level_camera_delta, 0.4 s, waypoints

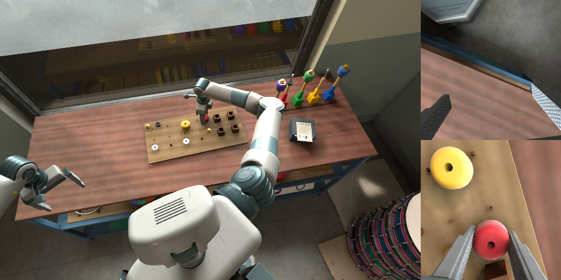R -46 1141 782, 0 100 0, 23 0 97, 50. L -570 924 277, 0 100 0, -74 0 -67, 128. Base. Camera 1176, -1 87 49, 100 1 0

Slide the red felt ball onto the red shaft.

R582367528500454500496 L500500500500500500500
